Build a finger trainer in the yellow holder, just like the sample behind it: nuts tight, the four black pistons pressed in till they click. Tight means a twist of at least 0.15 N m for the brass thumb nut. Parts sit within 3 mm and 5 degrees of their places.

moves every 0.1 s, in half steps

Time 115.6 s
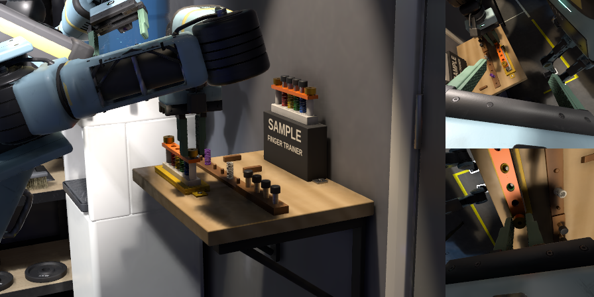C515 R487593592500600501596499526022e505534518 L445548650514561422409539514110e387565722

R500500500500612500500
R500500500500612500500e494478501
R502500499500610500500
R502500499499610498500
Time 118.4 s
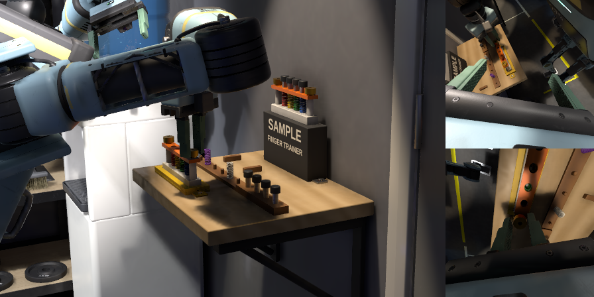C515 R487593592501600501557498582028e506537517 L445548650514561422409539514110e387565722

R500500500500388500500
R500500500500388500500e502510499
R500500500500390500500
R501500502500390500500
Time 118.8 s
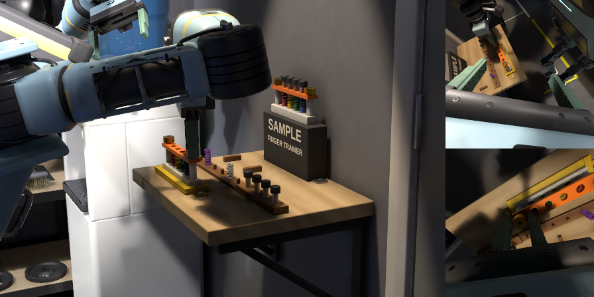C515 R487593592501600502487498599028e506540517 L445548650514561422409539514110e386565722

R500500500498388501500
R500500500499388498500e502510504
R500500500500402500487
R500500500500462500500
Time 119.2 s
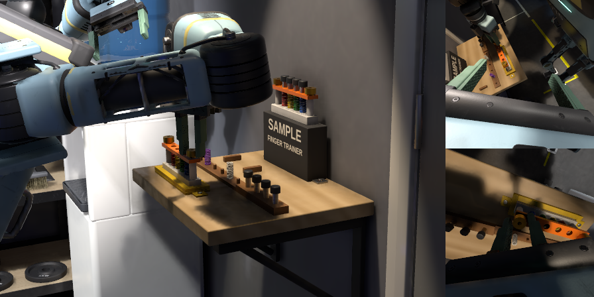C515 R487593592501600502414500551028e507543518 L445548650514561422409539514110e387565722

R500500500500530500500
R500500500500578500500e498486501
R500500500500600500500
R500500500500610500492
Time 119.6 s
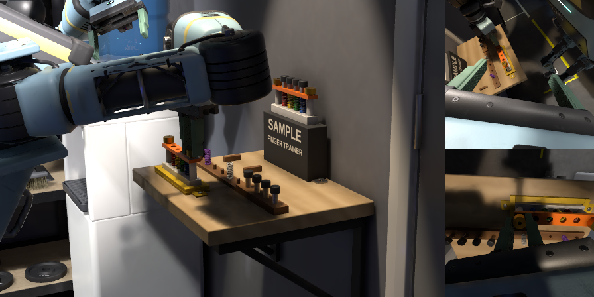C515 R487593592501600501446499584021e507541518 L445548650514561422409539514110e387565722

R500500500500612500500e497484499
R500500500500610500500
R500500500500610500500
R500500500500612500500e497486499
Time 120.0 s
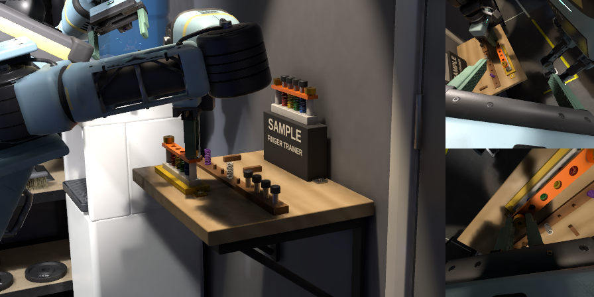C515 R487593592501600501526499597021e506538518 L445548650514561422409539514110e386565722

R500500500500612500500
R500500500500612500500
R500502500500610500500e496482497
R500502500500610500500
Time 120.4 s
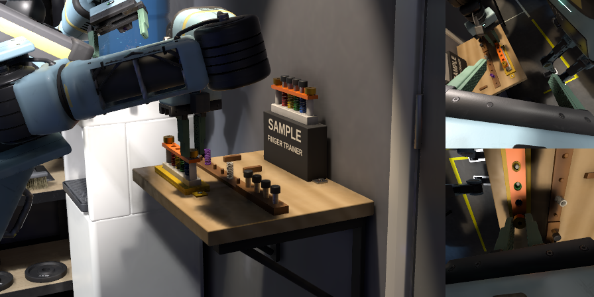C515 R487593592501600501589499546021e505535518 L445548650514561422409539514110e387565722

R499502498500612500500
R499502498500612500500e496484500
R500502500500610500500
R500502500500612500500
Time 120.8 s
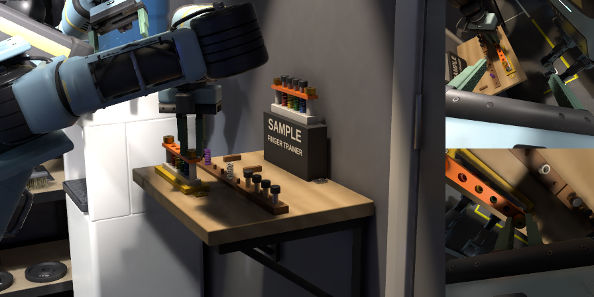C515 R487593592500600501594500465021e505531518 L445548650514561422409539514110e387565722

R499502498500612500500e494480501
R499502498500610500500
R499502498500610500500
R500502500500612500500e493480503
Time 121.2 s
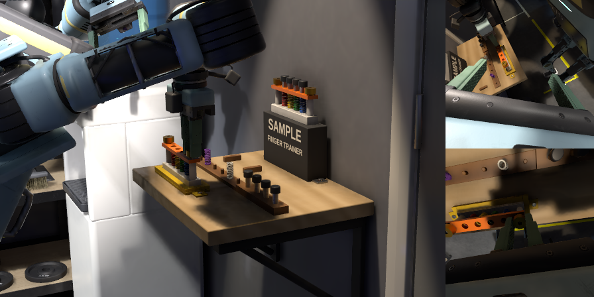C515 R487593592500600502546501411021e503528518 L445548650514561422409539514110e386565722

R502502499500604500500
R502502499500566500500
hold
hold
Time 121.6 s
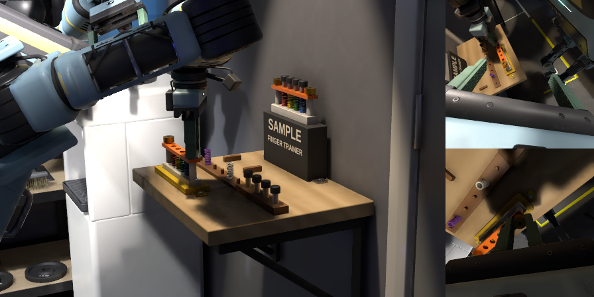C515 R487593592500600502487502401021e502525518 L445548650514561422409539514110e387565722

hold
R500502500500474500510
R500502500500444500508
R500500500500416500500e504512500
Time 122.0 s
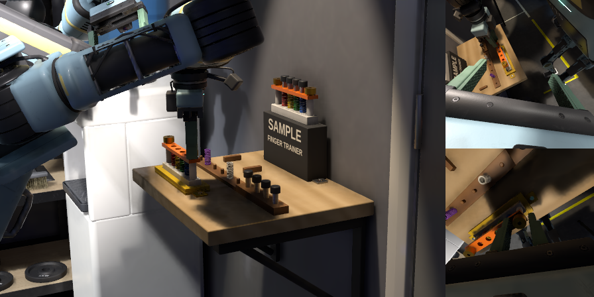C515 R487594592500600502507502400031e503526518 L445548650514561422409539514110e387565722

R500498500500398500500
R500500500500390500500
R500502500500388500500e506520499
R502500499500388500500
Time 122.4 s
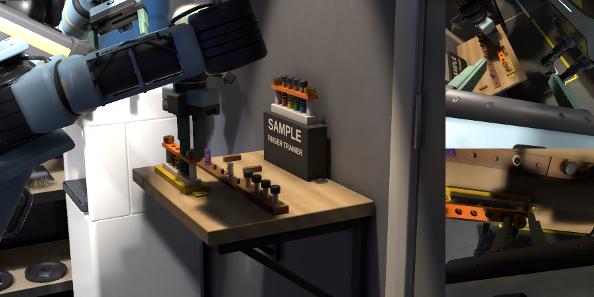C515 R487594592500600501576501435029e504530518 L445548650514561422409539514110e387565722

R500498500500390500500
R500500500500390500500e504512498
R500500500500388500500
R500500500500388500500
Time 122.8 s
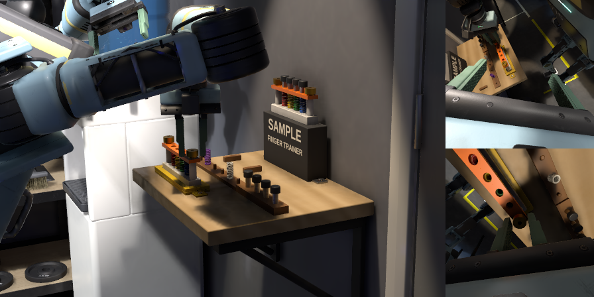C515 R487594592500600501600499502029e505534518 L445548650514561422409539514110e387565722

R500500500500390500500e503512501
R500500500500390500500
R500500500500388500500
R500500500500388500500
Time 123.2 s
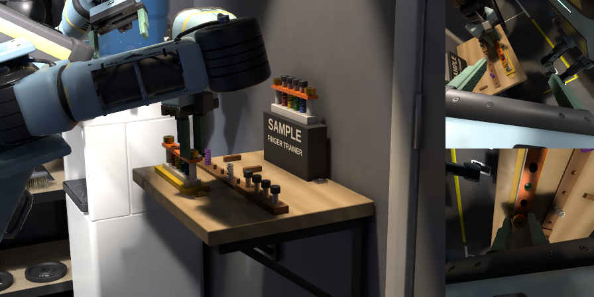C515 R487593592501600501557498582029e506537517 L445548650514561422409539514110e387565722

R501500502500390500500e503512501
R501500502500390500500
R498500501500388500500
R500500500500388500500e501510502
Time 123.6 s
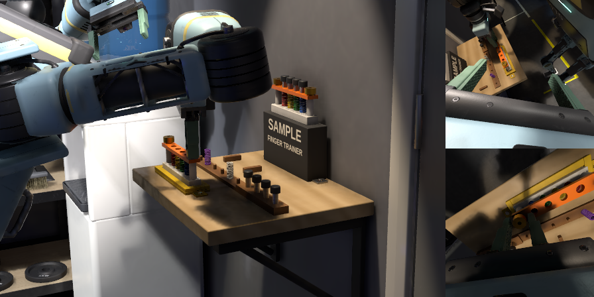C515 R487594592501600502488499599029e507541518 L445548650514561422409539514110e387565722

R500500500500390500500
R500500500500390500500
R500500500499400498486e501506502
R500500500499460498500
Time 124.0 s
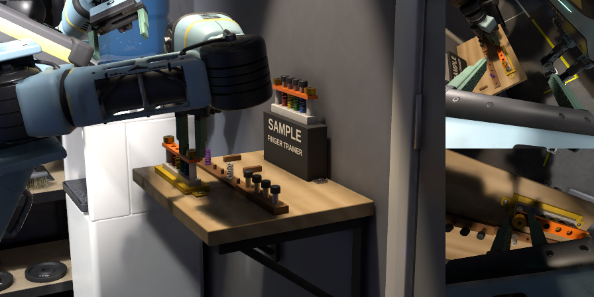C515 R487594592501600502419499558029e507543518 L445548650514561422409539514110e387565722

R500500500500530500500
R500502500500578500500
R500502500500602500500
R500502500501610502500e499488498
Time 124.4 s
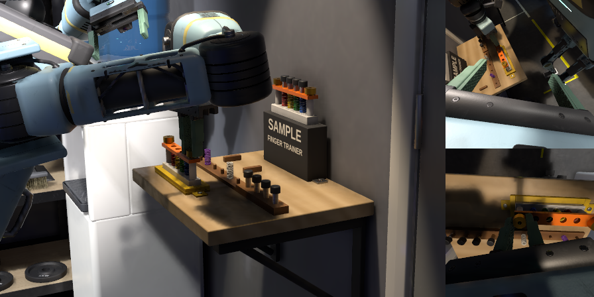C515 R487593592501600501446500584022e507542518 L445548650514561422409539514110e386565722

R500502500501612502490
R500502500500612500500e497486499
R500502500500610500500
R500502500500610500500e496484502
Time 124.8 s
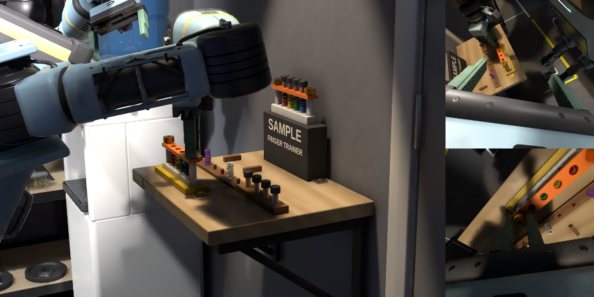C515 R487593592501600501526499597022e506539518 L445548650514561422409539514110e387565722

R500502500500612500500
R500502500500612500500
R500502500500610500500e496486502
R500502500500610500500
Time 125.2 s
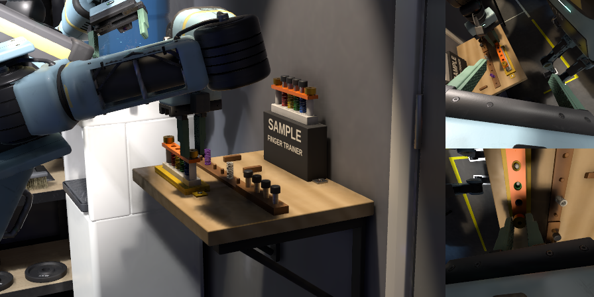C515 R487593592500600501589499546022e506535518 L445548650514561422409539514110e387565722

R500502500500612500500
R500502500500612500500e496484500
R500502500500612500500
R500502500499612498500
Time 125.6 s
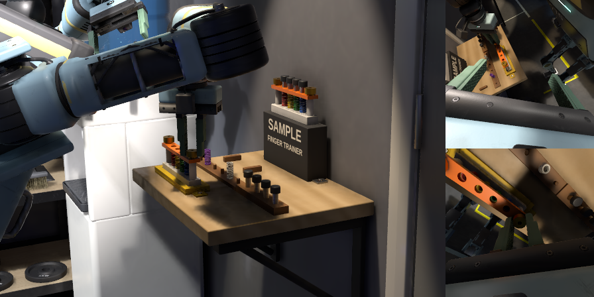C515 R487593592500600501593500464022e505532518 L445548650514561422409539514110e387565722

R500502500499610498500e496482500
R502502499500610500500
R502502499500612500500e493478499
R502502499499612498500
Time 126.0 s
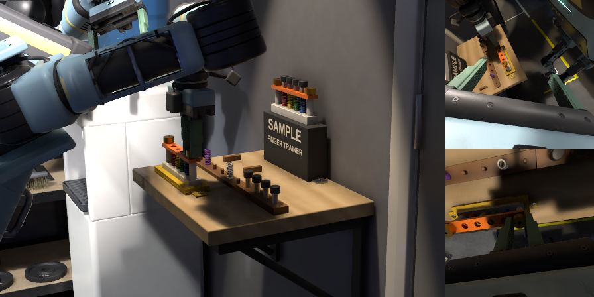C515 R487593592499600501536501407022e503528518 L445548650514561422409539514110e387565722

R502502499499604498500
R502502499499564498500
R502502499499522498500
hold
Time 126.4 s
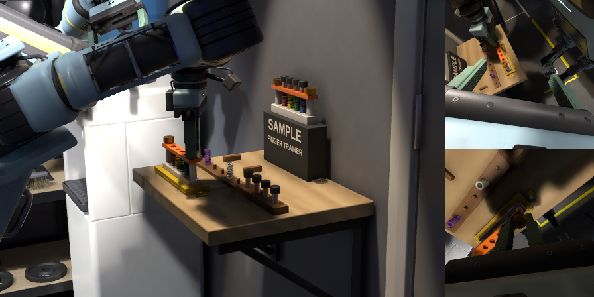C515 R487593592500600502487502401022e503526518 L445548650514561422409539514110e387565722

hold
R501502497500474500510
R501502497500444500506e502506499
R500502500500416500500
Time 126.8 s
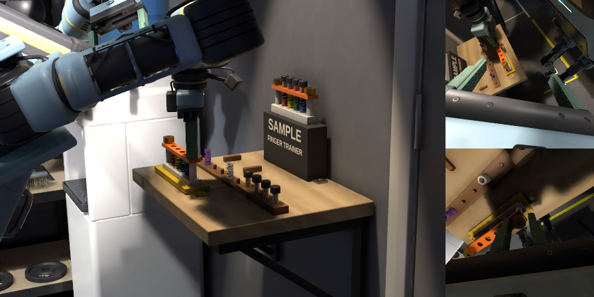C515 R487594592500600501507501400028e503526517 L445548650514561422409539514110e387565722

R501500502500398500500
R500500500500390500500
R500500500500388500500e504516500
R500500500500388500500
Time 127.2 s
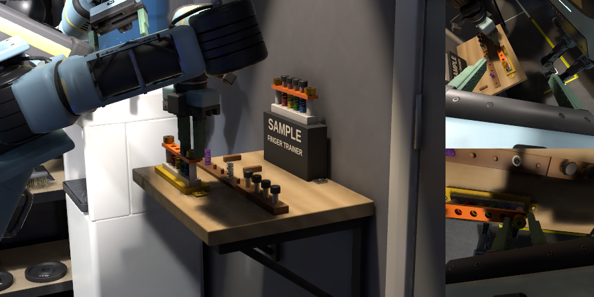C515 R487594592500600501576501435028e504531518 L445548650514561422409539514110e387565722

R500498500500390500500
R500500500500390500500e503510501
R500500500500388500500
R500500500500388500500
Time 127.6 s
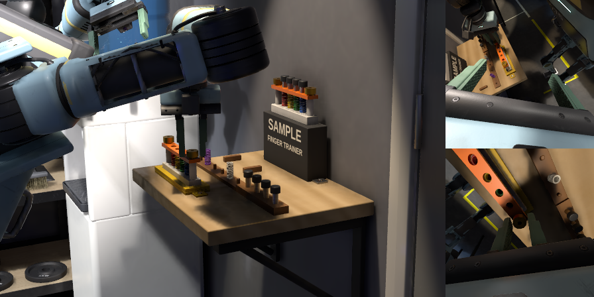C515 R487594592501600501599499513028e505534518 L445548650514561422409539514110e387565722

R500500500500390500500
R500500500500390500500e503512501
R500500500500390500500
R498500501500388500500
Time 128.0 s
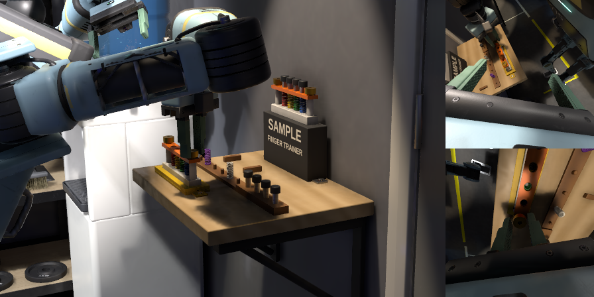C515 R487594592501600501557499582028e506537518 L445548650514561422409539514110e387565722

R500500500500388500500e502510499
R501500502500388500500
R500500500500390500500
R500502500500390500500
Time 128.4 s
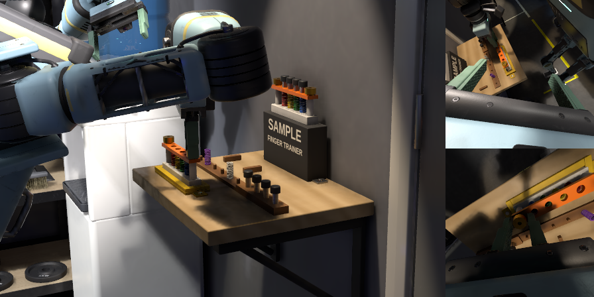C515 R487594592501600502477499597028e507540517 L445548650514561422409539514110e387565722

R500500500500390500500e502508504
R500500500500388500500
R500500500499400498487
R500500500499462498500
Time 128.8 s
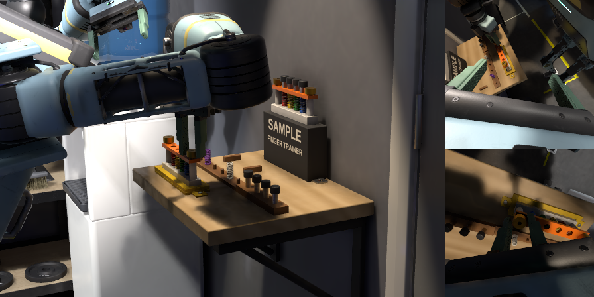C515 R487594592501600502414500551028e507543517 L445548650514561422409539514110e387565722

R500500500500530500500
R500500500500578500500e498486501
R500500500500600500500
R500500500501608502500
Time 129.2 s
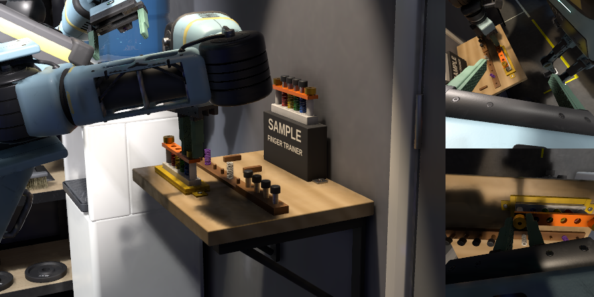C515 R487594592501600501446500584022e507541518 L445548650514561422409539514110e387565722

R500500500501612502500e497488499
R500500500500612500500
R500500500500610500500
R500500500500610500490e496484502
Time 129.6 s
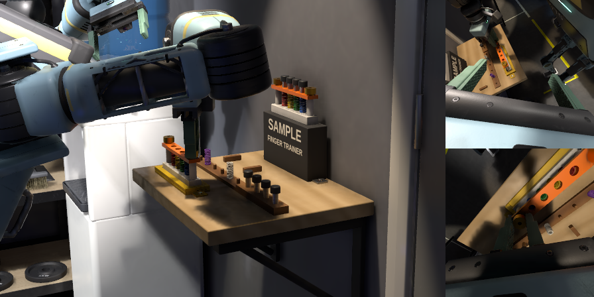C515 R487594592501600501526499597022e506539518 L445548650514561422409539514110e387565722

R500500500500612500500
R500500500500612500500
R500500500500612500500e496482497
R500500500500612500500
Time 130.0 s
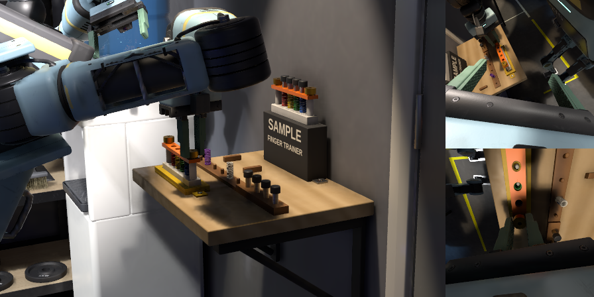C515 R487594592500600501589499545022e506536518 L445548650514561422409539514110e387565722

R500500500500610500500
R499500498500610500500e496486497
R499500498500612500500
R499500498500612500500e494480501
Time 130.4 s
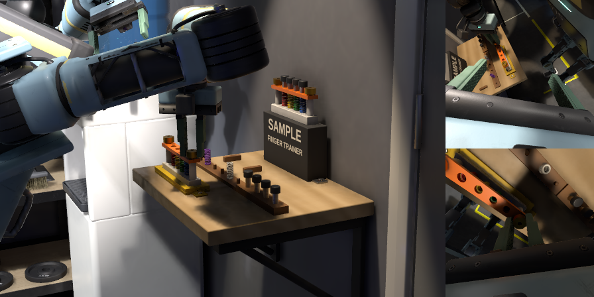C515 R487594592500600501597500474022e505532518 L445548650514561422409539514110e387565722

R500500500500610500500
R500500500500610500500
R502500499500612500500e493480503
R502502499500612500500
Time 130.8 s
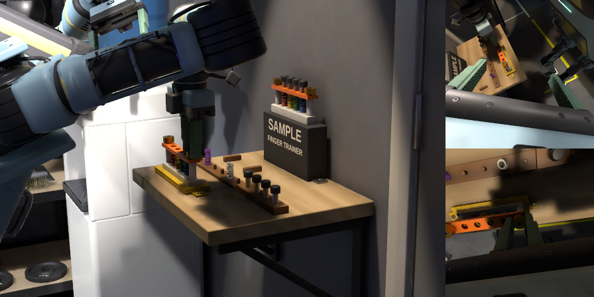C515 R487594592500600501536501407022e504528518 L445548650514561422409539514110e387565722

R502502499499604498500
R500500500499564498500
R500500500500524500500
hold
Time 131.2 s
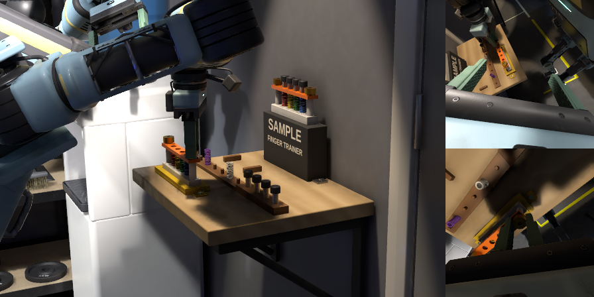C515 R487594592500600502487502401022e503526518 L445548650514561422409539514110e387565722

hold
R500500500500472500510
R500500500500444500506e502506499
R500500500500418500500
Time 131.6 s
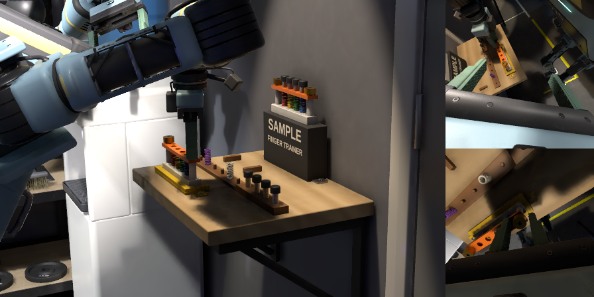C515 R487594592500600502507502400028e503527518 L445548650514561422409539514110e387565722

R500500500500398500500
R500500500500390500500e506518499
R502500499500390500500
R500500500500390500500
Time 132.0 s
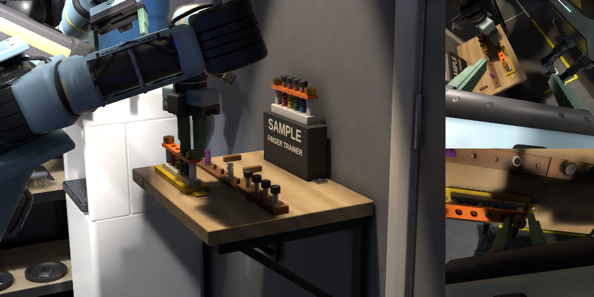C515 R487594592500600501576501435028e504531517 L445548650514561422409539514110e387565722

R500502500500388500500e504512498
R500500500500388500500
R500500500500390500500
R500500500500390500500
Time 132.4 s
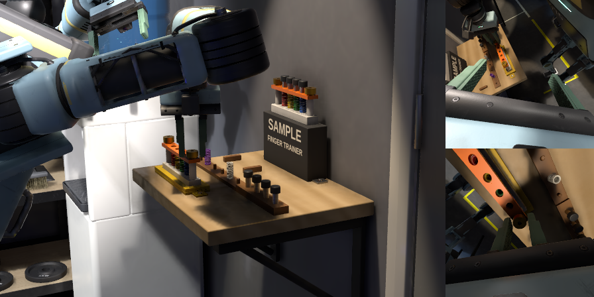C515 R487594592501600501599499513028e505534517 L445548650514561422409539514110e387565722

R500500500500388500500e503512501
R500500500500388500500
R500500500500390500500
R500500500500390500500e503514501
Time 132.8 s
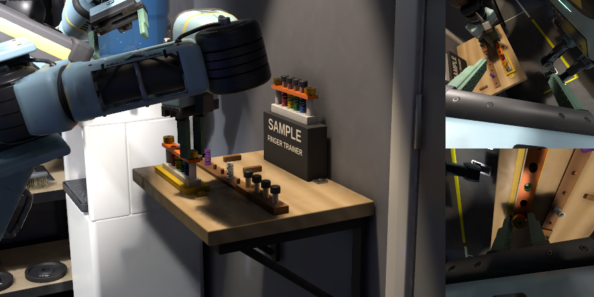C515 R487594592501600501557499582028e506538517 L445548650514561422409539514110e387565722

R500500500500388500500
R500500500500388500500
R498500501500390500500e502512504
R500500500499390498500
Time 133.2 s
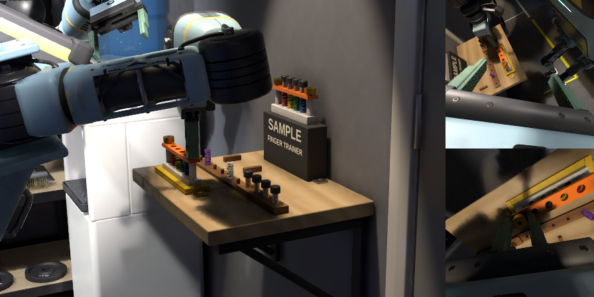C515 R487594592501600502477498597028e507541517 L445548650514561422409539514110e387565722

R500500500499388498500e501506502
R501500502500388500500
R501500502500400500486
R500502500500462500500
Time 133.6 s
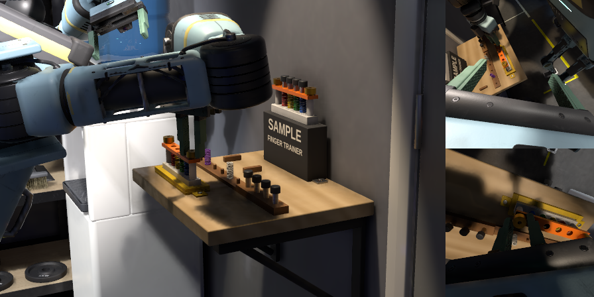C515 R487594592501600502414500551021e507543518 L445548650514561422409539514110e386565722

R499500498500530500500
R499500498500578500500e498486501
R500500500500602500500
R500500500500610500490
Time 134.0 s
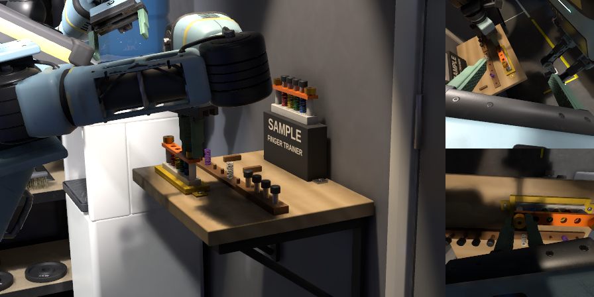C515 R487594592501600502446499584021e507542518 L445548650514561422409539514110e387565722

R500500500500610500500e498488501
R500500500500610500500
R500500500500612500500e497484499
R500500500500612500500
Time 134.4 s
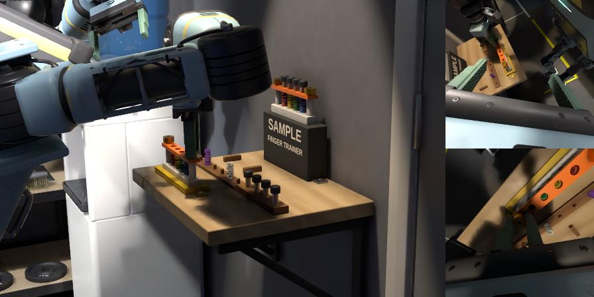C515 R487594592501600501526499597020e506539518 L445548650514561422409539514110e387565722

R500500500500612500500e496484502
R500500500500612500500
R500500500502610499500
R500500500502610499500e496480495
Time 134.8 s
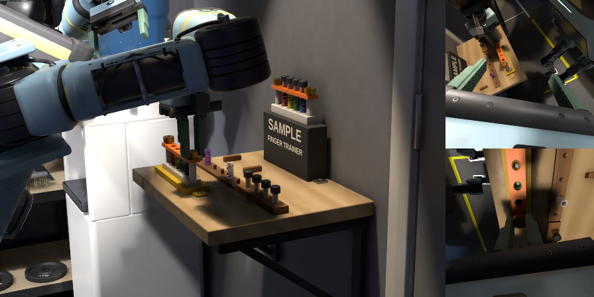C515 R487594592501600501589499546020e506536518 L445548650514561422409539514110e387565722

R500500500500612500500
R500500500500612500500
R500502500500612500500
R500502500500610500500e495480498
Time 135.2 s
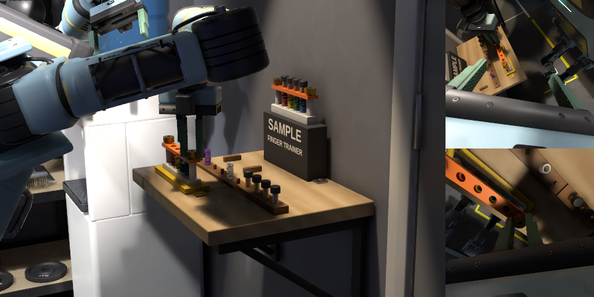C515 R487594592500600501593500464020e505533518 L445548650514561422409539514110e387565722

R502502499500610500500
R502502499499612498500
R502502499499612498500
R502502499499612498500e494480501
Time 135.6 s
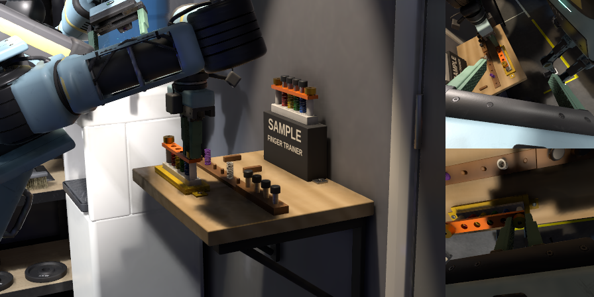C515 R487594592500600501536501407020e504529518 L445548650514561422409539514110e387565722

R502502499499604498500
R502502499500566500500
R502502499500526500500
hold
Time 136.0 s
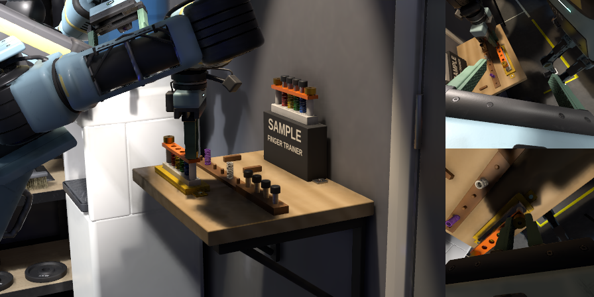C515 R487594592500600501488501401021e503526518 L445548650514561422409539514110e387565722

hold
R502502499500502500513
hold
hold
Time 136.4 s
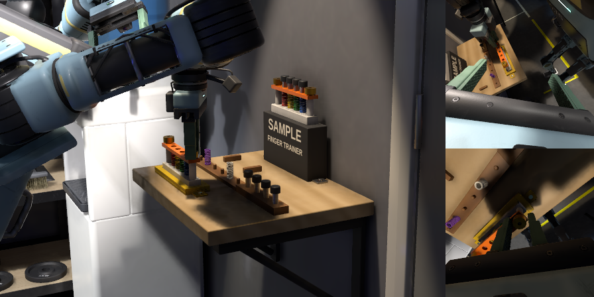C515 R487594592500600501487501401034e503527518 L445548650514561422409539514110e387565722

hold
R500498500500492500500
R500498500500456500500
R500500500500418500500e503508501
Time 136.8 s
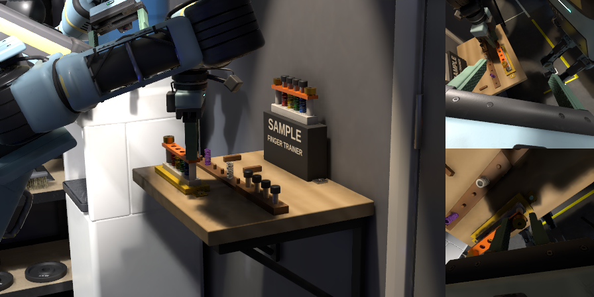C515 R487594592500600501501501400034e503527518 L445548650514561422409539514110e387565722

R500500500500398500500
R498500501500396500500
R500500500500396500500
R500500500500394500500e504514500
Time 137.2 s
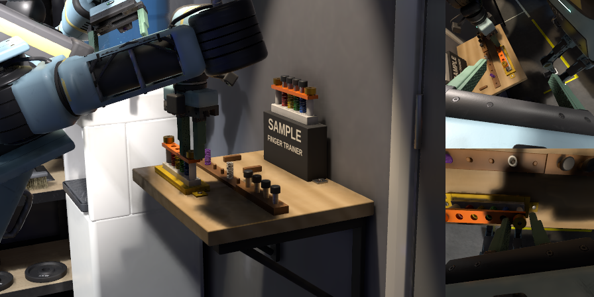C515 R487594592500600501570500429034e504531518 L445548650514561422409539514110e387565722

R500500500500394500500
R500496500500402500496
R508478498502440499500
R518460496504480500500
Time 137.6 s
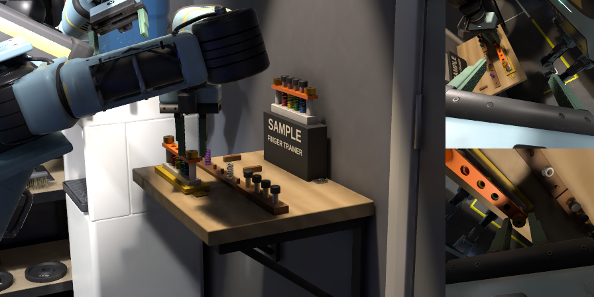C515 R488592592501600501599499487030e505533517 L445548650514561422409539514110e387565722

R524468495515498499500e493492459
R532488493528500498500e493510435
R541500493536500496500
R548502493537500498500
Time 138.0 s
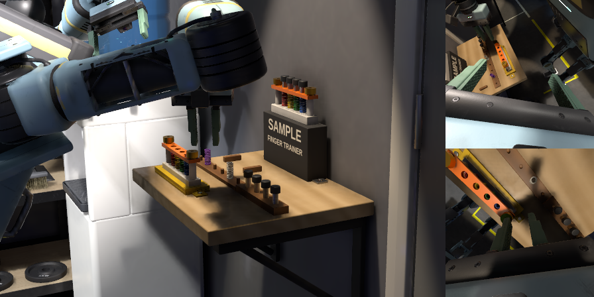C515 R495588590503598519599500488030e503535504 L445548650514561422409539514110e386565722

R549502492537500498500
R549502492536500496500
R549502492536500496500
R548502490536500496500
